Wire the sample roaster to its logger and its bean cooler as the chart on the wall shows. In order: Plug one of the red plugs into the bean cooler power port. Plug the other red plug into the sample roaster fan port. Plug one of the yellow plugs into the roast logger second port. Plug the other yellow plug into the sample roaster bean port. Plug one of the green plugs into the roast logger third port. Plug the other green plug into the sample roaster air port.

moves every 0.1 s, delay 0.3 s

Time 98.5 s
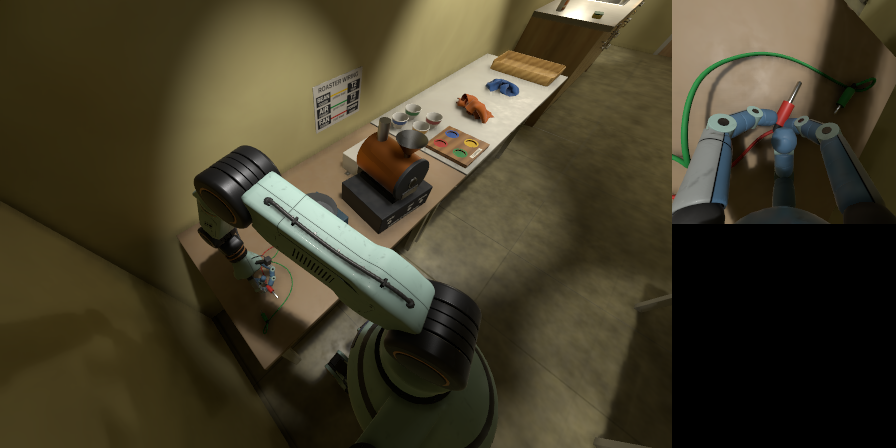C555 R442691318539586466435500424014t500484641i499508643m518490595e464569313

R501487500
R500487500
R500492500
hold
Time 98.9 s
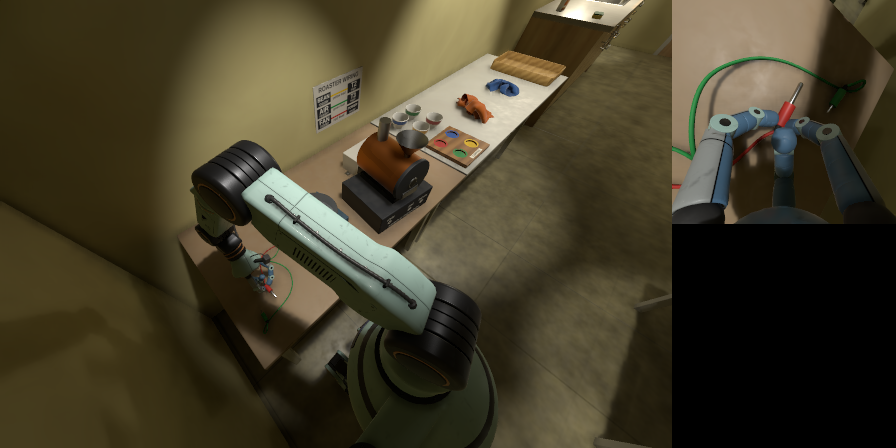C555 R442686318539586466435500424014t500485641i499509643m518490595e465565313

hold
hold
R504490501500503500500
R509478503500507500500
R516468505500512500500
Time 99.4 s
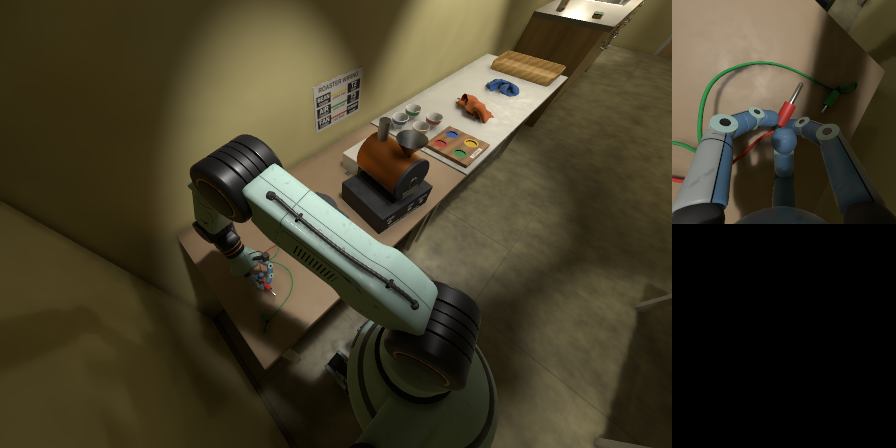C555 R442684318539586466435500424014t500485641i499509643m518490595e465563312

R524462507500517500500
R532465511500523500500
R538473514499528499500
R539478516499531499500
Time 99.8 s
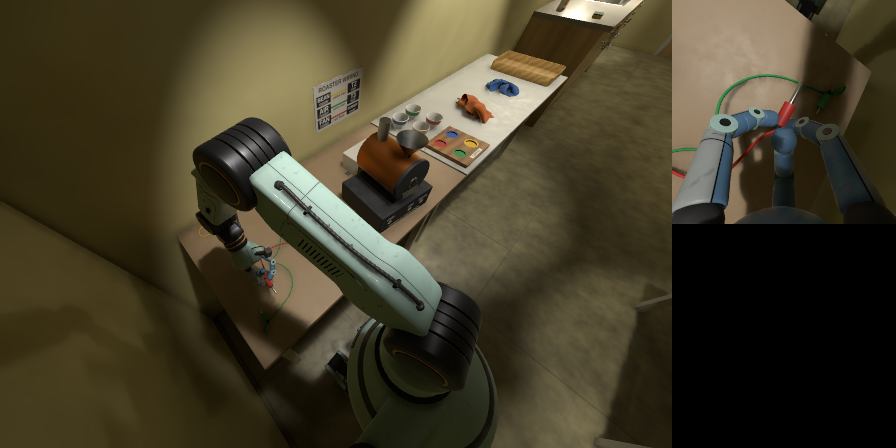C555 R447673319533586461425500434014t500485641i499509643m518490595e475550314

R536483515500531499500
R537484515500532499500
R540484515500531500500
R545485518500530500500
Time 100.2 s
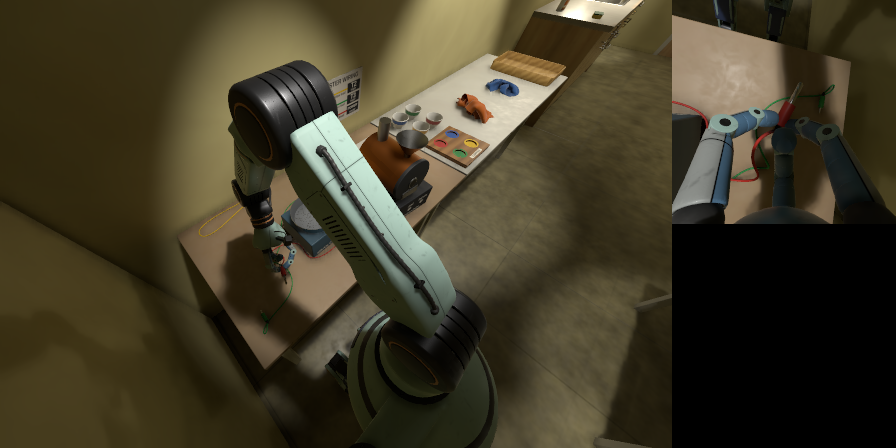C555 R463662325514586451404500472014t500485641i499509643m518490595e492537318

R547487520499529499500
R544490519499529499500
R540493517500530499500
R542495517500530499500
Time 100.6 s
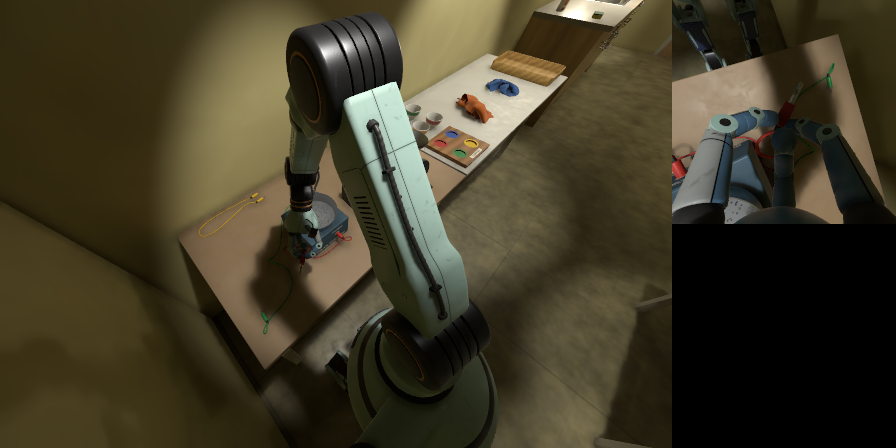C555 R481655332490586450402499519014t500485641i499509643m518490595e510529320

R545497517500529499500
R547499517500530499500
R547501515500531499500
R542503512501531499500
